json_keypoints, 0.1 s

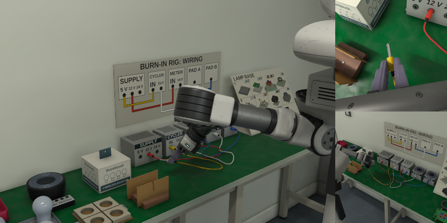R 718 78 87, 53 33 -79, 52 -85 -1, 12. Base. Camera -127 924 637, 68 -67 -29, -70 -72 0
{"arm": {"points": [655.3, 38.9, 180.9, 709.9, 91.9, 86.7, 726.8, 64.3, 86.6]}, "base": [0.0, 0.0, 0.000]}

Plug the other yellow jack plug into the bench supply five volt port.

{"arm": {"points": [676.0, 53.5, 177.6, 741.5, 90.1, 83.5, 748.9, 71.5, 83.5]}, "base": [-0.1, 0.0, 0.000]}
